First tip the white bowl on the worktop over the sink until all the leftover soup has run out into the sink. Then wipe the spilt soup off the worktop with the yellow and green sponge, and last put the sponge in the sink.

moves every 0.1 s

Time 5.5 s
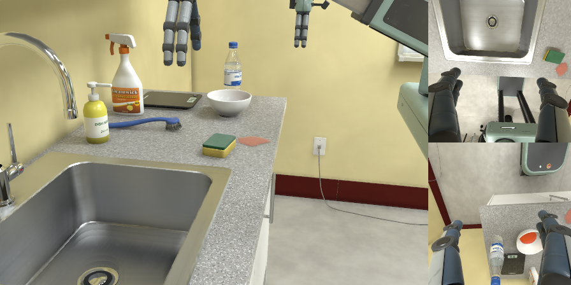C522 R573556635500600500480500402126t500425646i512574647m488574647e586503615 L487533454500600500520500598126t500575645i512426647m488426647e510482452

R500499500 L500499500
Rt500498499i500503499m500503499
Rt500490494i500510495m500510495
Rt500481487i500520488m500520488
R500499499t500477482i500524484m500524484
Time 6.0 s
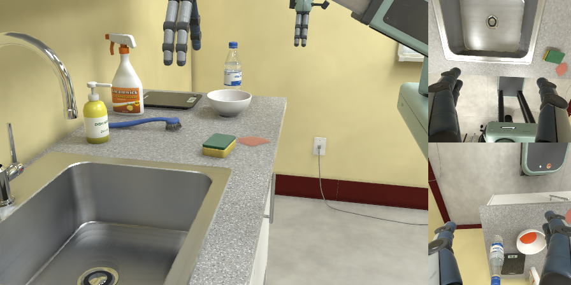C522 R573556635500600500480500402126t500416640i512582642m488582642e586503615 L487533454500600500520500598126t500575645i512426647m488426647e510482452

Rt500482485i500520486m500520486 L500500499
hold
hold
hold
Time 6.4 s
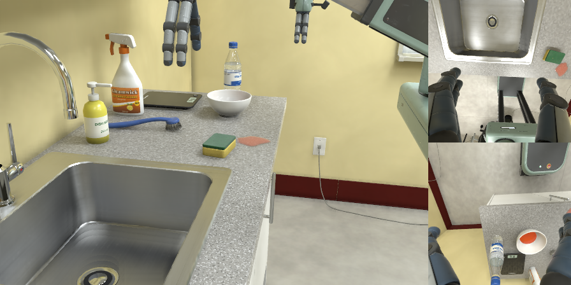C522 R573556634500600500480500402126t500399626i512602629m488602629e586503615 L487533454500600500520500598126t500575645i512426647m488426647e510482452

R499500499
R491502496500502500500
R480505492500505500500
R467509486500508500500
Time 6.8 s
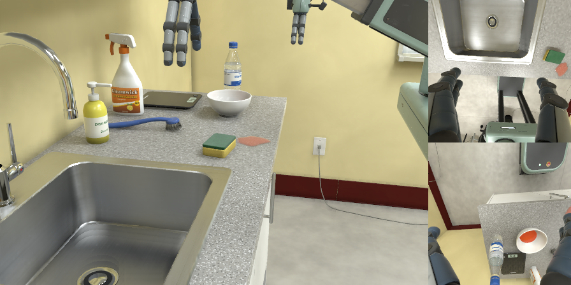C522 R569557633500600500477500403126t500399626i512602629m488602629e585503614 L487533454500600500520500598126t500575645i512426647m488426647e510482452

R456513482500511500500
R448516478500513500500
R444517477500515500500
R441517476500515500500
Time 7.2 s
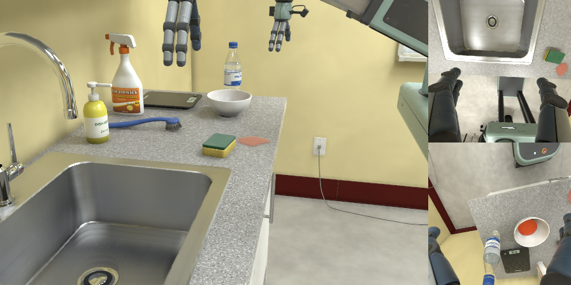C522 R553562627500600500463500407126t500399626i512602629m488602629e572507610 L487533454500600500520500598126t500575645i512426647m488426647e510482452

R440518475500515500500
R440518475500515500500
R440518475500515501500
R440519475500515501500
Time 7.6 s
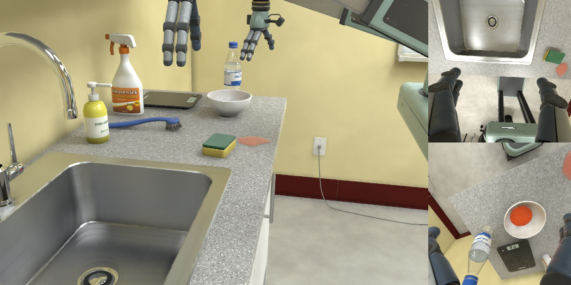C522 R534568619501600500448500415126t500399626i512602629m488602629e555512604 L487533454500600500520500598126t500575645i512426647m488426647e510482452

R442521475500515501500
R447527477500514500500
R454532481500512500500
R467534486500508501500
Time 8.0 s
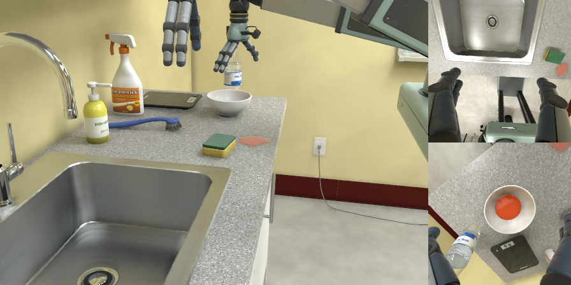C522 R517577612501600500436501423126t500399626i512602629m488602629e539519599 L487533454500600500520500598126t500575645i512426647m488426647e510482452

R480532492500505501500
R491522495
R497512498
hold
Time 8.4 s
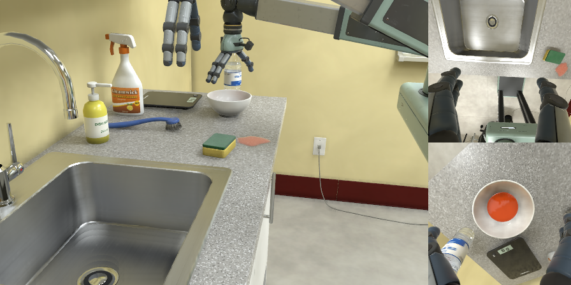C522 R514584610500600500433500425126t500399626i512602629m488602629e535526597 L487533454500600500520500598126t500575645i512426647m488426647e510482452

hold
hold
R500499500
hold
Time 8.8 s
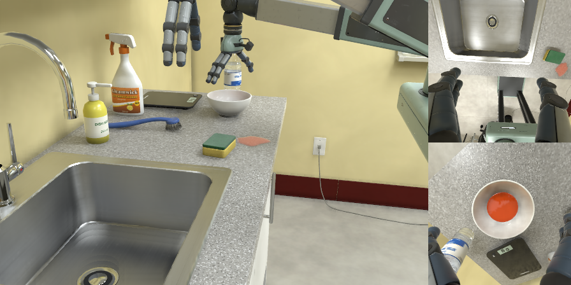C522 R514585610500600500433500425126t500399626i512602629m488602629e535526597 L487533454500600500520500598126t500575645i512426647m488426647e510482452

hold
hold
R500498500
hold
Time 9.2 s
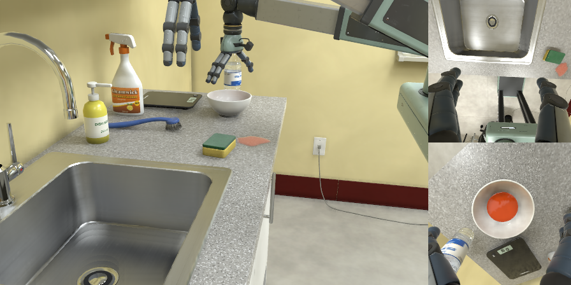C522 R514585610500600500433500425126t500399626i512602629m488602629e535526597 L487533454500600500520500598126t500575645i512426647m488426647e510482452

hold
hold
R499508499t500505505i500494504m500494504
R497518498
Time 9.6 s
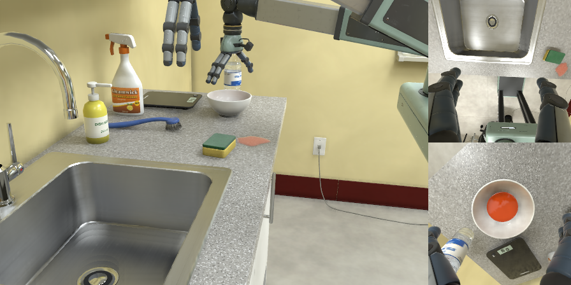C522 R513586610500600500433500425126t500401628i512599631m488599631e534526597 L487533454500600500520500598126t500575645i512426647m488426647e510482452

R495530497
R495536497
R497535497t500505503i500497502m500497502
R499529498t500503502i500497502m500496502
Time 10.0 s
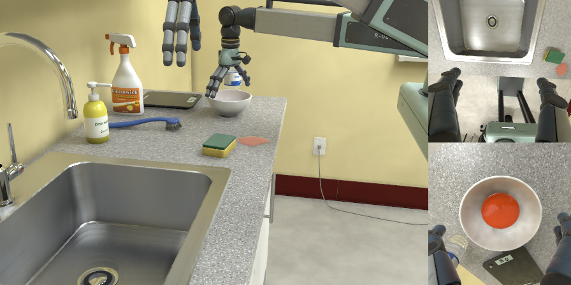C522 R512596610500600500433500425126t500406632i512595633m488595633e533535596 L487533454500600500520500598126t500575645i512426647m488426647e510482452

R500518499t500505503i500497502m500497502
Rt500509506i500493504m500493504
R500503500t500499500i500500499m500499500
Rt500503502i500497502m500496502
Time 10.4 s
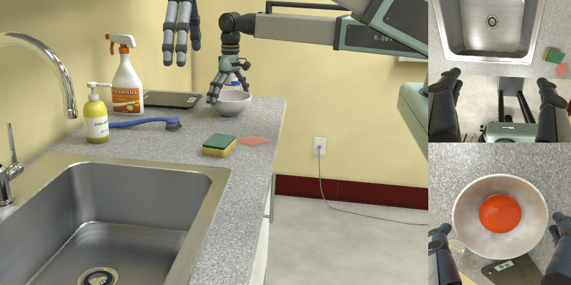C522 R512600610500600500433500425126t500410635i512591635m488591636e533539596 L487533454500600500520500598126t500575645i512426647m488426647e510482452

Rt500495497i500502498m500503498
hold
Rt500502502i500494504m500496503
Ri500495504
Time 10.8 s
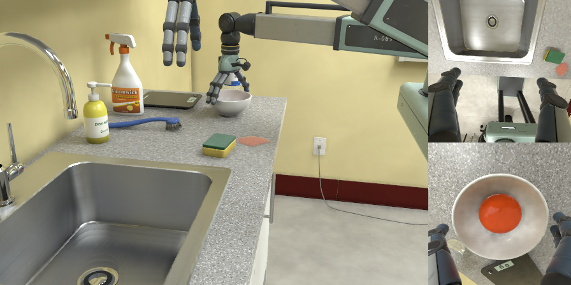C522 R512600610500600500433500425126t500408634i512591635m488592635e533539596 L487533454500600500520500598126t500575645i512426647m488426647e510482452

Rm500494504
Rt500504503i500495503m500495503
Rt500504503i500495503m500495503
Rt500504503i500495503m500496503
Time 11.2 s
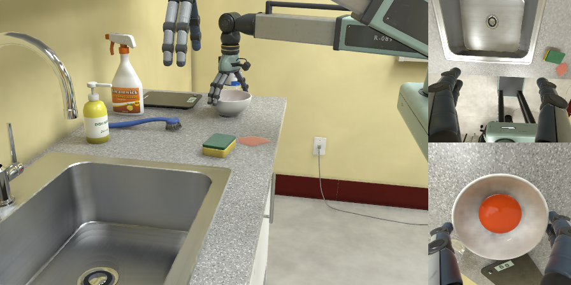C522 R512600610500600500433500425126t500413638i512585640m488585640e533539596 L487533454500600500520500598126t500575645i512426647m488426647e510482452

Rt500504503i500496503m500497503
Rt500504503i500502499m500502499
Rt500505503i500502499
Rt500501500i500499500m500497501
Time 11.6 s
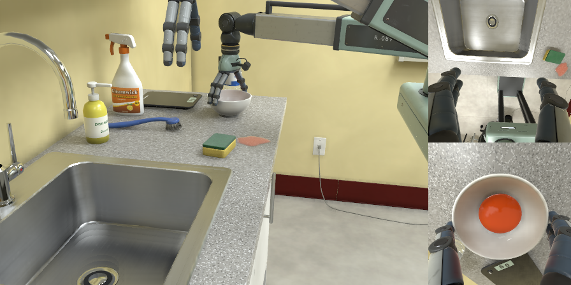C522 R512600610500600500433500425126t500418641i512585640m488585640e533539596 L487533454500600500520500598126t500575645i512426647m488426647e510482452

Rt500510504i500490505m500488506
Rt500520507i500482507m500480508
R500498500t500529509i500477509m500476509
R500493500
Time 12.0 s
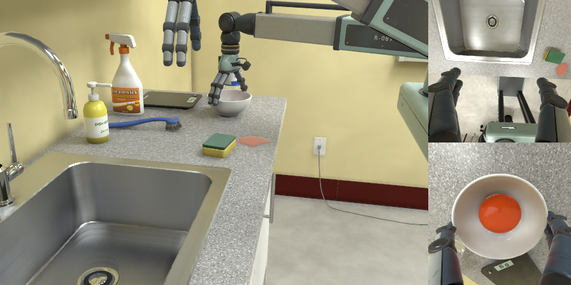C522 R512600609500600500433500425126t500420642i512581642m488581642e533539596 L487533454500600500520500598126t500575645i512426647m488426647e510482452

R500486500
R500475500i500480507
R501466499
R501462499
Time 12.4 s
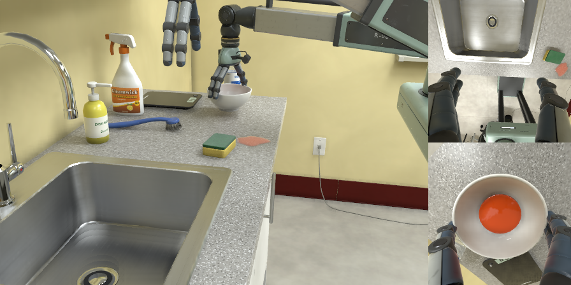C522 R512593610500600500433500425126t500420642i512582642m488581642e533534596 L487533454500600500520500598126t500575645i512426647m488426647e510482452

R501465499
R500474500
R500485500
hold
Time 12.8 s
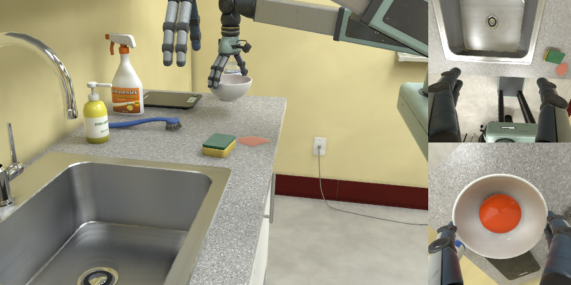C522 R512586610500600500433500425126t500420642i512582642m488582642e533527596 L487533454500600500520500598126t500575645i512426647m488426647e510482452

hold
hold
R496497488 L499499489
R492497475 L496499478
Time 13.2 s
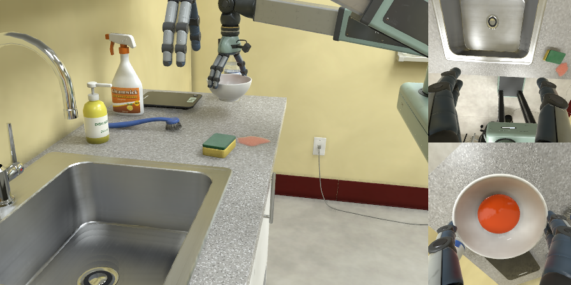C522 R511586608500600500433500425126t500420642i512582642m488582642e533527596 L487533453500600500520500598126t500575645i512426647m488426647e510482451

R485497458 L493499462
R481497446 L490499451
R478497437 L488499442
R476497432 L488499438
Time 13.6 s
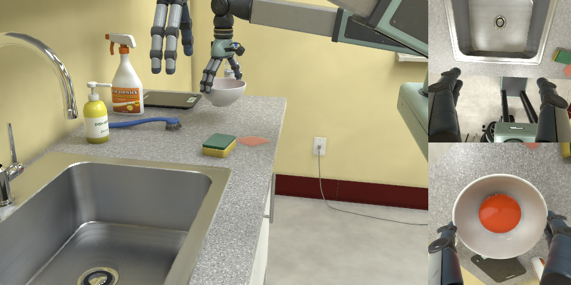C522 R505585591500600500433500425126t500420642i512582642m488582642e528527583 L483533437500600500520500598126t500575645i512426647m488426647e507482440

R475496430 L487499435
R475496429t500528508m500479507 L487499434
R475496429 L488499437
R475497429 L489499442
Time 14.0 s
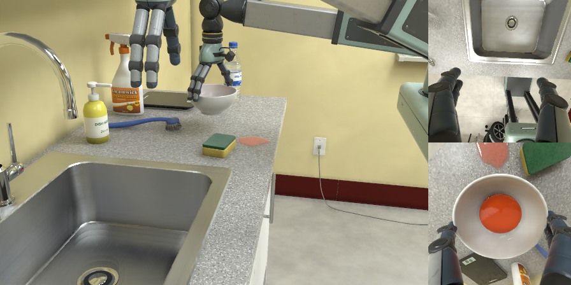C522 R497585569500600500433500425126t500420643i512582642m488582642e522526564 L479533417500600500520500598126t500575645i512426647m488426647e502482422

R475497430 L491499452
R475497430 L493499463
R475497430 L496499477
R475497430
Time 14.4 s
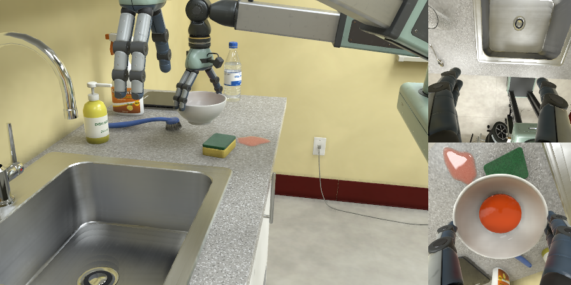C522 R490585549500600500433501426126t500421643i512582642m488582642e514526545 L477533406500600500520500598126t500575645i512426647m488426647e500482411

R475497429501500502500
R476496429502500503500
R476496429504500505500
R476496429506500507500
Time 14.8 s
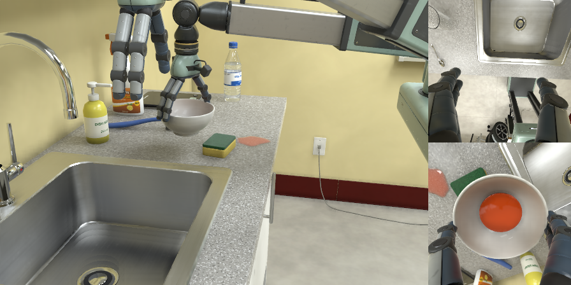C522 R480584524497600504433501426126t500421643i512582642m488582642e508526525 L477533405500600500520500598126t500575645i512426647m488426647e499482410

R476497429508500510500 L501498500
R477497429510499513500
R478497429513499516500
R479497431515499518500
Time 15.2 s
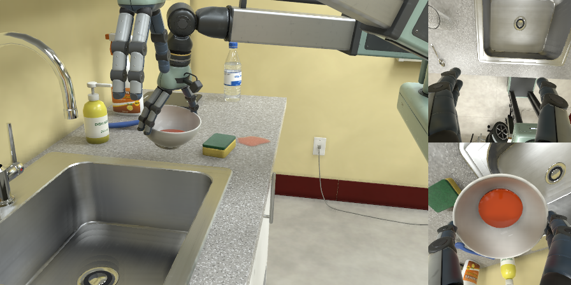C522 R472584502484597516433501425126t500421643i512582642m488582642e507526500 L477533405500600500520500598126t500575645i512426647m488426647e499481410

R482498442516500519500
R486498455516500519500
R491498471517500520500
R495498481517499520500 L501499501
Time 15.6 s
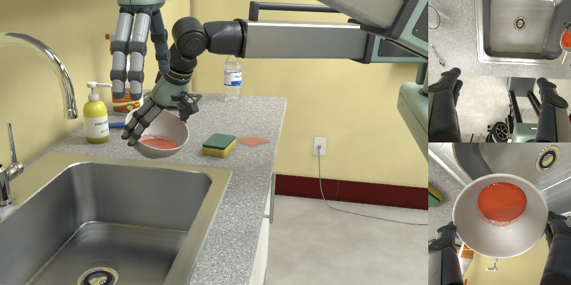C522 R467584488464587533433501426126t500421643i512582642m488582642e512531478 L477533405500600500520500598126t500575645i512426647m488426647e499481410

R498499488517499520500
R500499490517499520500
R502500490517500520500
R504501490517500520500t500529508
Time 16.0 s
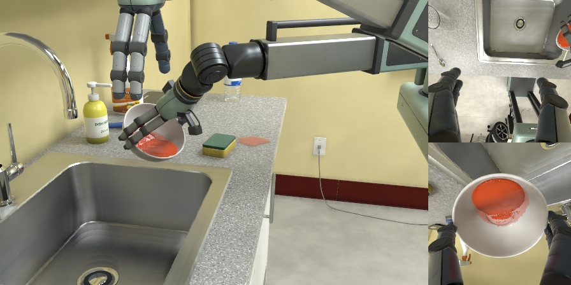C522 R466584485447570548433500426126t500421643i512582642m488582642e521540468 L477533405500600500520500598126t500575645i512426647m488426647e499482410

R505501489517500519500
R506500489517500519500
R508499489518500519500
R510497490518500520500
